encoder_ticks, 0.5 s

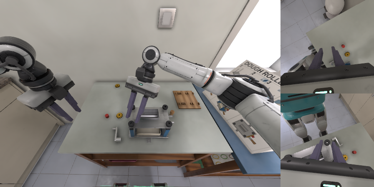R joints 77 15 -74 84 111 -96 -79, 360 32 162, -50 29 -82, 50 86 0, 36. L joints 102 68 -93 123 -82 94 -53, 368 288 176, 1 0 -100, 95 -31 1, 36. Torso joints 356. Base. Head 0 46. Camera 151 0 526, 70 0 -72, 0 -100 0
2929,2218,1210,2999,3314,954,1152,36,3213,2826,991,3450,1119,3122,1444,36,356,0,0,2048,2048,2570

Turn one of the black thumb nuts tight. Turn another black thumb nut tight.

2969,2241,1233,3032,3297,913,1030,36,3210,2771,993,3464,1124,3112,1736,36,356,0,0,2048,2046,2570
